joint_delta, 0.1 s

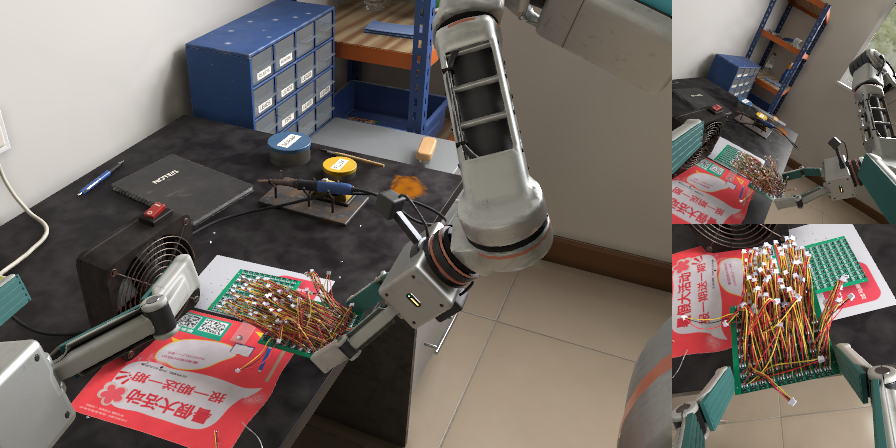R joints 120 4 -122 130 -160 96 105, 493 -29 59, 65 4 -76, 6 -100 0, 100. L joints 41 59 -13 105 -62 74 -64, 564 256 307, 20 -98 -7, -94 -21 28, 144. Torso joints 192. Camera 220 562 629, 36 -76 -54, -90 -43 1

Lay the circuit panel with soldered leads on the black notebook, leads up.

R555603512546543464448485 L500500499500499500501500
